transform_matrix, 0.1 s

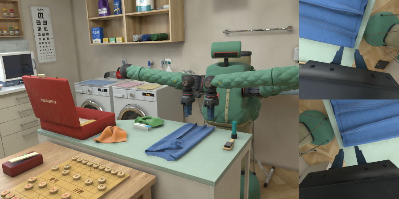R 506 -84 882, 0 0 -100, 100 0 0, 34. L 505 67 883, 0 0 -100, -100 0 0, 34. Base. Camera 1912 638 1375, -79 -57 -24, -58 82 -5
right matrix: -0.001 1.000 0.004 0.506 1.000 0.001 0.002 -0.084 0.002 0.004 -1.000 0.882; gripper: 0.034
left matrix: 0.000 -1.000 -0.001 0.505 -1.000 0.000 0.001 0.067 -0.001 0.001 -1.000 0.883; gripper: 0.034
base: 0.000 0.000 0.000

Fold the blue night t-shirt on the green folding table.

right matrix: 0.001 1.000 0.002 0.506 1.000 -0.001 0.001 -0.083 0.001 0.002 -1.000 0.873
left matrix: 0.000 -1.000 -0.001 0.505 -1.000 0.000 0.001 0.066 -0.001 0.001 -1.000 0.873
